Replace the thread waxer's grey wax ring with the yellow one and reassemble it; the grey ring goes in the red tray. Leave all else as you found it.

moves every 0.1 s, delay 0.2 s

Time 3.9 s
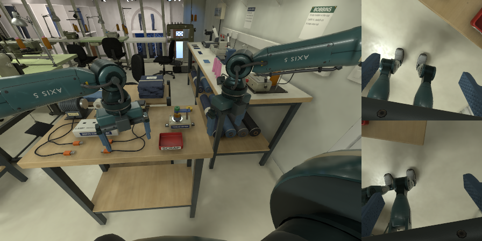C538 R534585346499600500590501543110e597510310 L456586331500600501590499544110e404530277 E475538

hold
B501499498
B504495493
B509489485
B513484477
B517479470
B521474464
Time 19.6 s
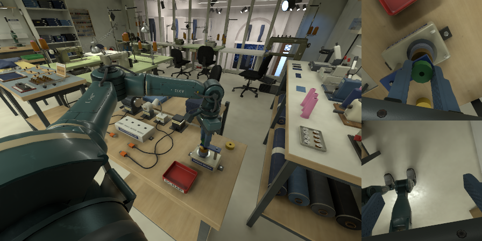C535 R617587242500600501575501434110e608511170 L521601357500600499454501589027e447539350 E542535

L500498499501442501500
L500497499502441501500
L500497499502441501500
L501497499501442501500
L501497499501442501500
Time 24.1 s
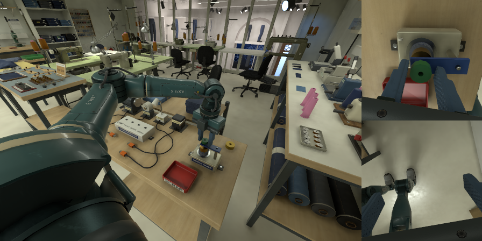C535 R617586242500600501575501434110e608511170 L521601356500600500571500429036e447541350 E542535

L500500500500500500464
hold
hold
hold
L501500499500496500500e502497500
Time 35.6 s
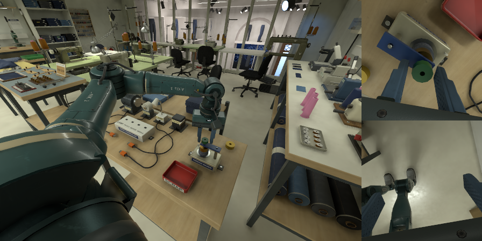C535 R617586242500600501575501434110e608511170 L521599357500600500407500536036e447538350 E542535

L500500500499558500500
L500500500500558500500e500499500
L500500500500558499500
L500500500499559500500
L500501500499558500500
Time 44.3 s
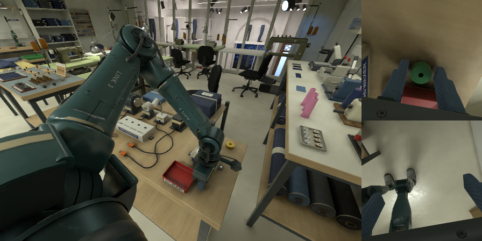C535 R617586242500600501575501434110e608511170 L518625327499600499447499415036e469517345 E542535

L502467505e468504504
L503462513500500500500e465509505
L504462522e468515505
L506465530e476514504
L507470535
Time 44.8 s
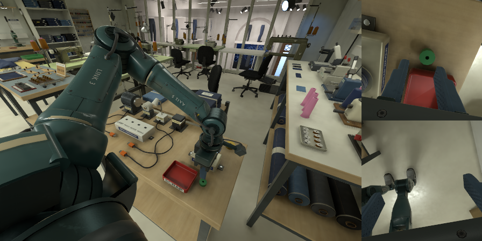C535 R617586242500600501575501434110e608511170 L519609330500600500447500415036e457517346 E542535

L508476537
L509482539
L507489534
L504497523
L503501513
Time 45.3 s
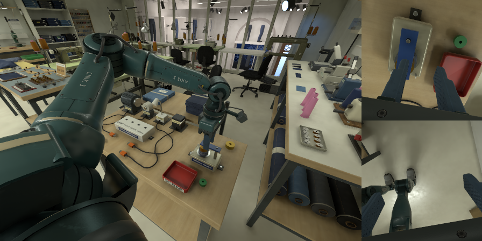C535 R617586242500600501575501434110e608511170 L523595350500600500447500415036e451520346 E542535

hold
hold
hold
L502502499
L505506498500499500500
L507512497
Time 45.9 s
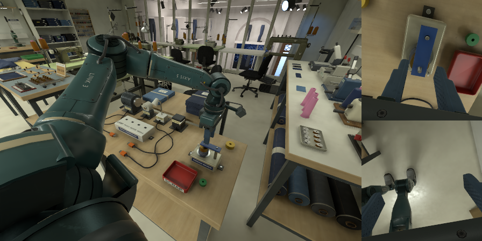C535 R617586242500600501575501434110e608511170 L524595355500600500447500415036e452521347 E542535

L507515496500499500500
L504513497
L501508499
L500505500
L500504500
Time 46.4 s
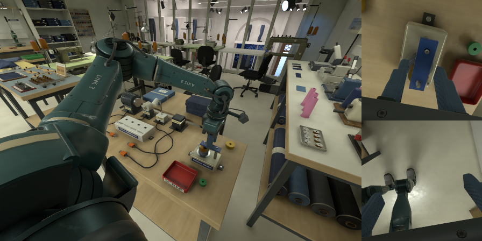C535 R617586242500600501575501434110e608511170 L527601353500600500448500414036e456523348 E542535

L500503500
hold
hold
L500500500500500500464
hold
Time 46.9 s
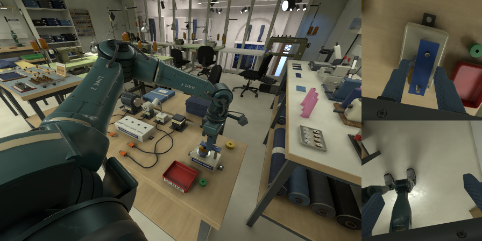C535 R617586242500600501575501434110e608511170 L527603353500600500448500414036e456524348 E542535

hold
hold
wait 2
L500499500
L500495500
L500490500
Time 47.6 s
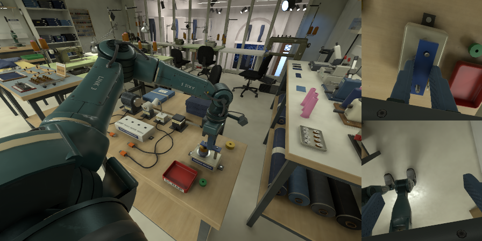C535 R617586242500600501575501434110e608511170 L527603353500600500448500414023e456524348 E542535

L500486500
L499484502
L494484513
L489487526
L484497537
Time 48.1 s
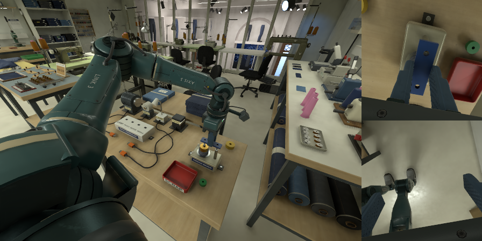C535 R617586242500600501575501434110e608511170 L527597353500600500448500414023e455522347 E542535

L481509542
L481522541e492521505
L482531538e496522505
L485539530
L489543523
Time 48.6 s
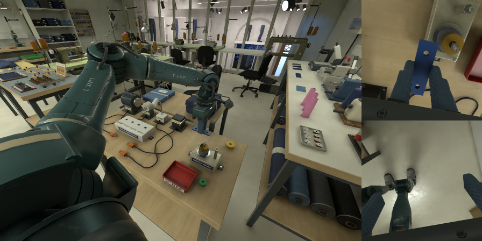C535 R617586242500600501575501434110e608511170 L518599372500600499448500414023e450527348 E542535

L494544514
L497541507
L499528502
L500515500
L500507500
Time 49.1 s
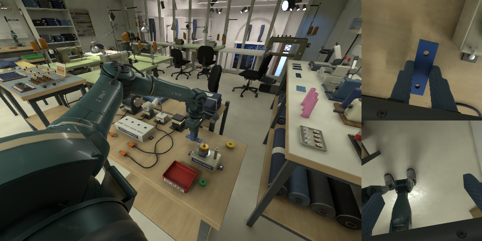C535 R617586242500600501575501434110e608511170 L513623383500600500449500414023e453539350 E542535

L500505500
hold
hold
L500500500500500500510
hold
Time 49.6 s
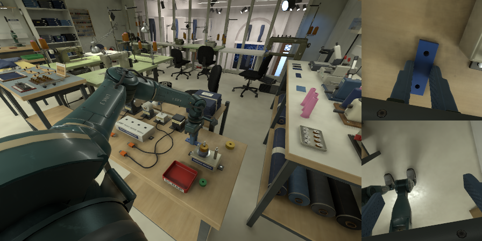C535 R617586242500600501575501434110e608511170 L513626383500600500449500414023e453540351 E542535

hold
hold
hold
L500496500
L500489499500500500512
L502476496
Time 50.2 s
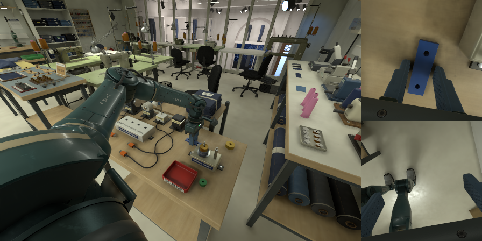C535 R617586242500600501575501434110e608511170 L513625383500600500449500414033e453540351 E542535

L503465491
L506459483
L508458476e494477496
L510462470
L510466466
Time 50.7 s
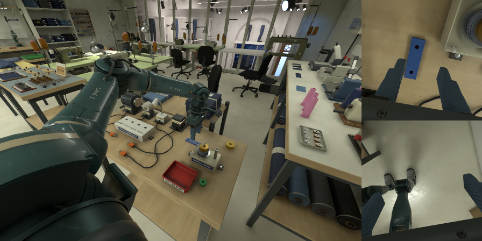C535 R617586242500600501575501434110e608511170 L515609378501600500448501414045e449534350 E542535

L511472463
L511479463
L509492472
L505503484
L502506494
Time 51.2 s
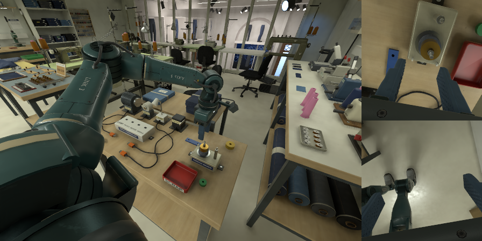C535 R617586242500600501575501434110e608511170 L520594359500600501448501414045e448525348 E542535

hold
hold
L500500500
L500502500
L500511500
L500520499
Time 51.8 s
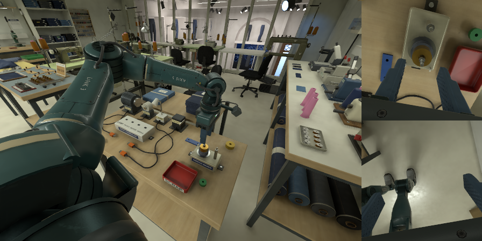C535 R617586242500600501575501434110e608511170 L521596357500600500448500414045e449525348 E542535

L500527500
L500529500
L500521500
L500510500
hold
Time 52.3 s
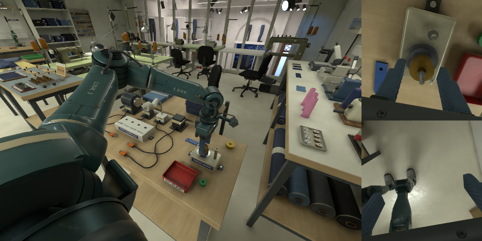C535 R617586242500600501575501434110e608511170 L521608356500600500448500414045e451529349 E542535

hold
L500500500500500500460
L500500500500500500460
L500500500500500500460
L500500500500500500466
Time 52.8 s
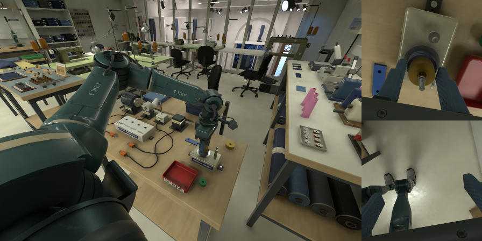C535 R617586242500600501575501434110e608511170 L521609356500600500448500414037e451530349 E542535

L500498500
L500490500
L500479500e497488497
L500470500
L499465500
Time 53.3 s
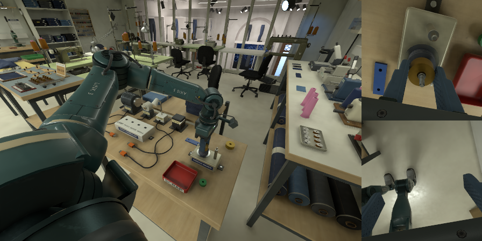C535 R617586242500600501575501434110e608511170 L521607356500600500448500414033e451529349 E542535

L492467505
L483475511
L473496516
L468518519
L469532519
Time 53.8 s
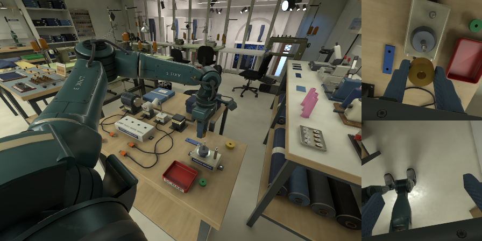C535 R617586242500600501575501434110e608511170 L516591360501600500448500414033e445524347 E542535

L473537516e483522500
L477539514e486522500
L480541512
L486541508
L491538504e501517502
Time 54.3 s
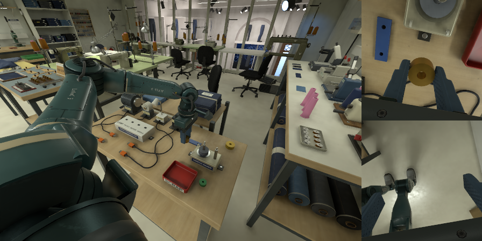C535 R617586242500600501575501434110e608511170 L501610368500600500448500414033e434534346 E542535

L496526502e502515502
L499514501
L501506500
L501504499
L500502500
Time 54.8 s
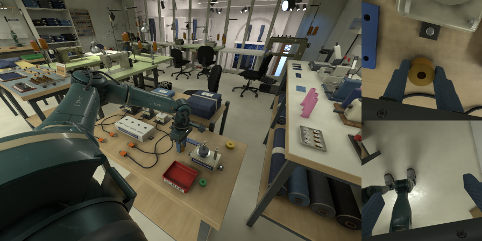C535 R617586242500600501575501434110e608511170 L498625370500600500449500414033e433541347 E542535

hold
hold
hold
L500500500500500500510
hold
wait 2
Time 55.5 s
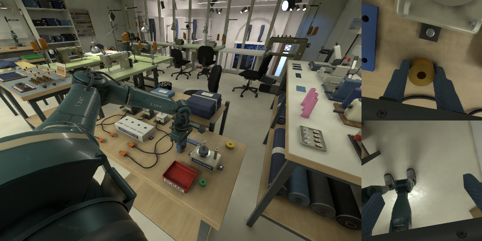C535 R617586242500600501575501434110e608511170 L498626370500600500449500414033e433542347 E542535

L500499500
L500491500
L502482499500500500510
L512472492
L524466486
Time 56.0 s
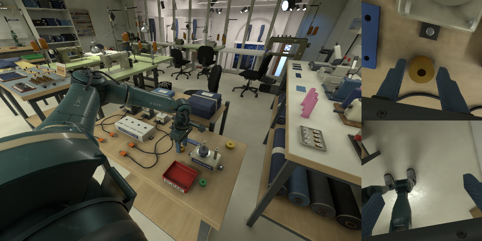C535 R617586242500600501575501434110e608511170 L498623370500600500449500414047e433541347 E542535

L531465482
L533466480
L533467480e524482503
L531470481
L524478486
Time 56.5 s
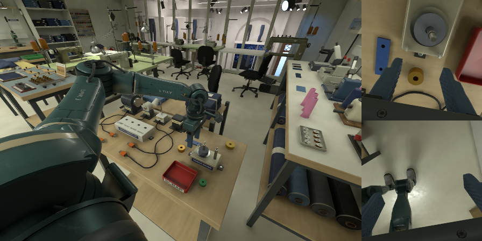C535 R617586242500600501575501434110e608511170 L512605362500600500448500414053e439535348 E542535

L516485491
L507493496
hold
hold
hold
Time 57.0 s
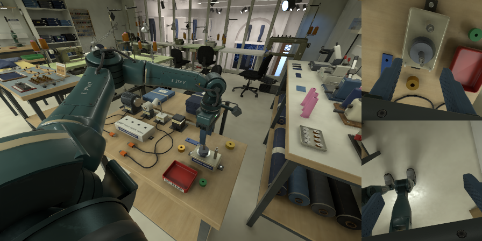C535 R617586242500600501575501434110e608511170 L521596356500600500448500414053e448529349 E542535

hold
L500508500
L500516500
L499525500
L499531500
L500531500
L500526500
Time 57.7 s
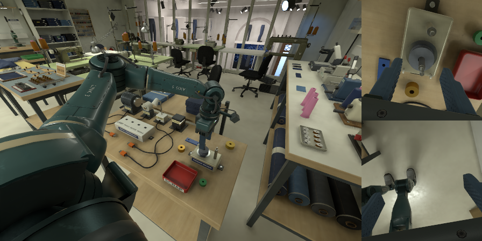C535 R617586242500600501575501434110e608511170 L521604356500600500448500414053e448532349 E542535

L500516500
L500508500
hold
hold
L500500500500500500495
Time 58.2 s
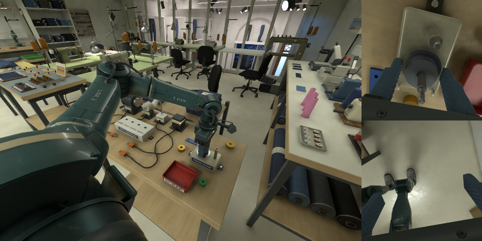C535 R617586242500600501575501434110e608511170 L521614357500600500448500414053e450536350 E542535

hold
L500500500500500500495
hold
L500500500500500500495
hold
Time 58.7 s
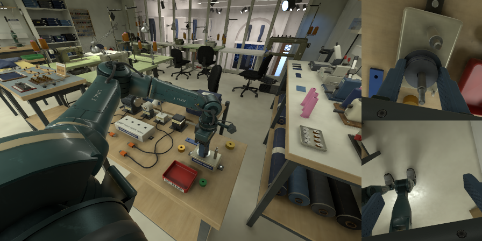C535 R617586242500600501575501434110e608511170 L521614357500600500448500414043e450536350 E542535

L500498500
L500492500
L500485500500500500495
L500477500
L500472500e498487498
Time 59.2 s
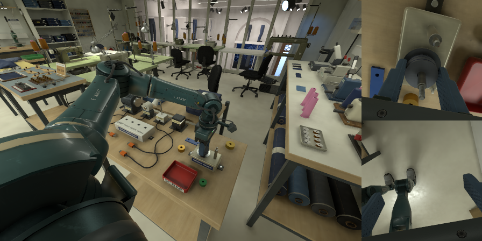C535 R617586242500600501575501434110e608511170 L521612357500600500448500414041e450536350 E542535

L501469500e496484497
L499470499
L490473493
L481480486
L473498480
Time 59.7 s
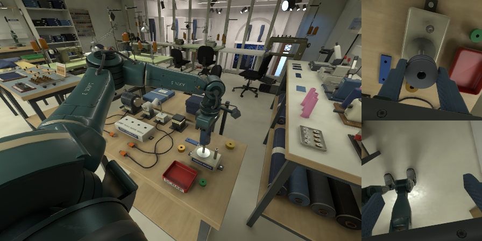C535 R617586242500600501575501434110e608511170 L521596356500600500448500414041e448530349 E542535

L468516476500501500500
L467527476
L468531477
L470531478499501501500
L473529480
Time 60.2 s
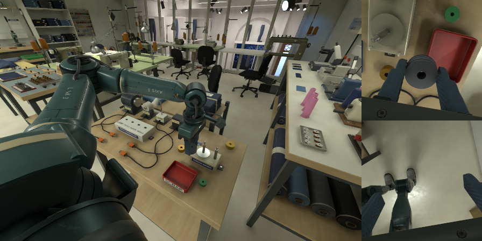C535 R617586242500600501575501434110e608511170 L505601344501600501448501415041e433532346 E542535

L480523485
L488515490
L495507495
L498502499
hold
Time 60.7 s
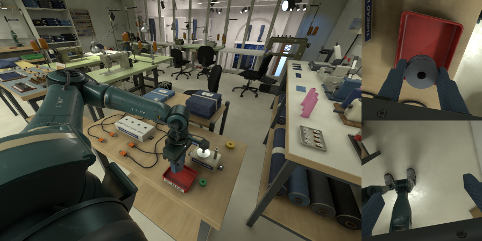C535 R617586242500600501575501434110e608511170 L495613336500600500447500415041e423539342 E542535

hold
L502508499e503499502
L503517497e507501504
L502523498e506507504
L500524499e505509504
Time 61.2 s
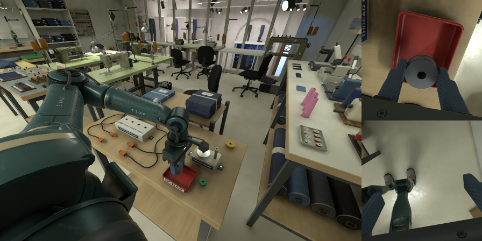C535 R617585242500600501575501434110e608511170 L495615336500600500447500415041e423539342 E542535

L500517500e502509502
L500509500e501503501
hold
hold
hold
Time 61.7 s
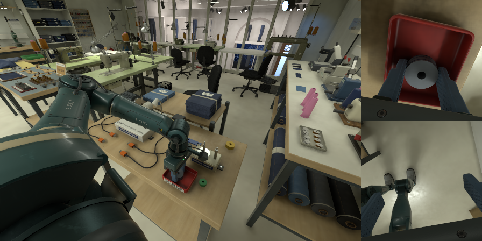C535 R617586242500600501575501434110e608511170 L495625335500600500447500415041e426543344 E542535

L500500500500500500510
L500500500500500500508
hold
hold
L500494500
L500484500
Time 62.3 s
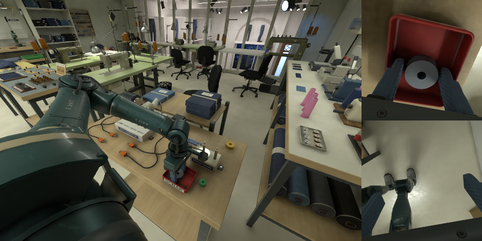C535 R617586242500600501575501434110e608511170 L495625335500600500447500415049e426543344 E542535

L502473506500500500504
L504465516
L509465528
L514473537
L519482542
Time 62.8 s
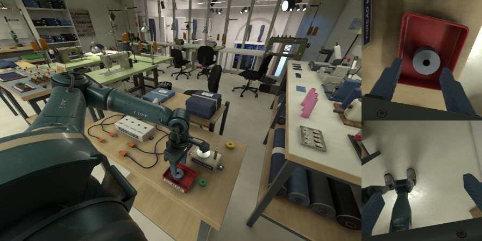C535 R617586242500600501575501434110e608511170 L496614339500600500447500415053e423541343 E542535

L524488544e528490510
L529493541e534491511
L534496538501499500500e538492510
L537500534
L541502530
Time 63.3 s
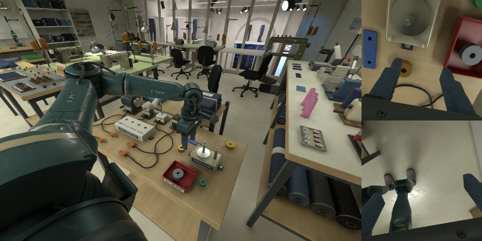C535 R617586242500600501575501434110e608511170 L509604362500600499447499415053e439535348 E542535

L545505525
L547508519
L548510514
L549512509
L548514504
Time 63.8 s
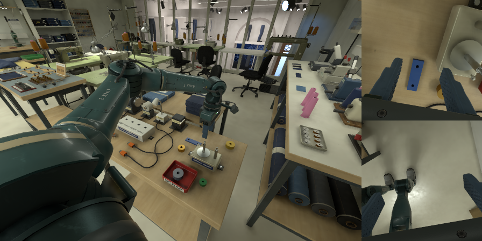C535 R617586242500600501575501434110e608511170 L529605376499600499448499415053e461536350 E542535

L546517499501499499500
L537517497
L524516497
L512511498
L504505499
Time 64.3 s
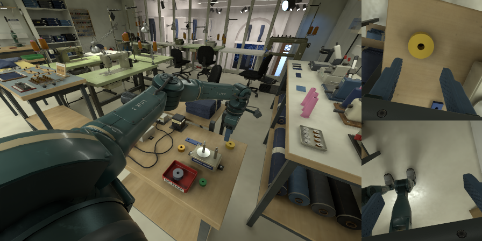C535 R617586242500600501575501434110e608511170 L554612378500600499448499414053e488544345 E542535

hold
hold
hold
hold
hold
L499501500
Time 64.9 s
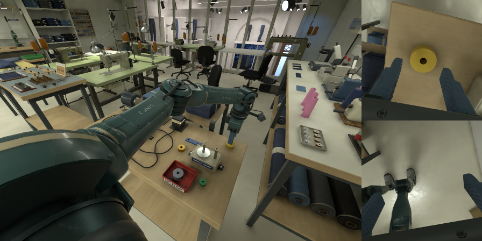C535 R617586242500600501575501434110e608511170 L557615377500600500448500414053e492546343 E542535

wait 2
L500500500
L500501500
L500510499
L500519497
L500521498
L501516499
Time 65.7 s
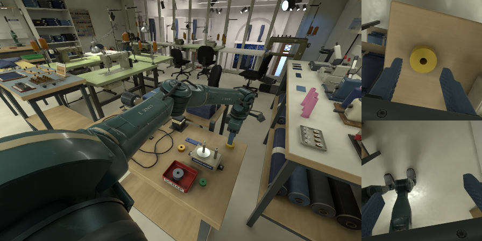C535 R617586242500600501575501434110e608511170 L557617377500600500449500414053e492547343 E542535

L500511500
L500506500500500500495
L500503500
L500501500500500500495
L500500500500500500495
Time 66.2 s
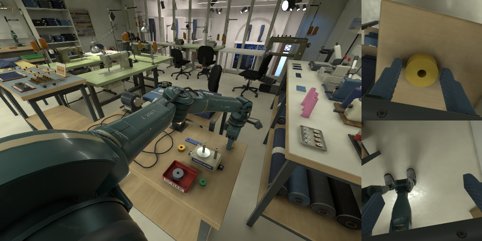C535 R617586242500600501575501434110e608511170 L557625377500600500449500414051e493551342 E542535

L500500500500500500495
L500500500500500500495
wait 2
L500499500500500500495
L500494500
L499486499
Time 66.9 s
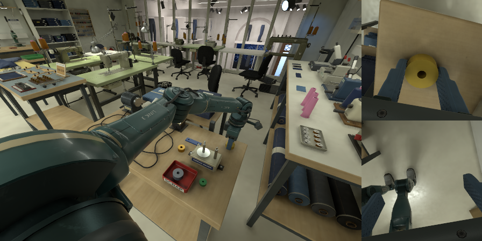C535 R617586242500600501575501434110e608511170 L557625377500600500449500414041e493551342 E542535

L489475494
L477464488
L467460483
L463462480e453468511
L460465478e452472507
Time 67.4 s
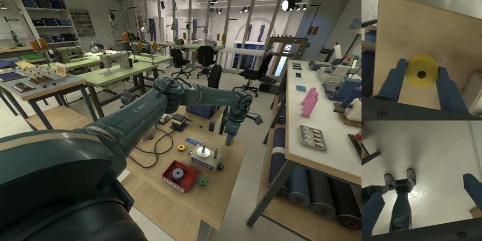C535 R617586242500600501575501434110e608511170 L550612373500600501448501414041e479540348 E542535

L458466477
L457471476
L458478477
L468493483
L481506490
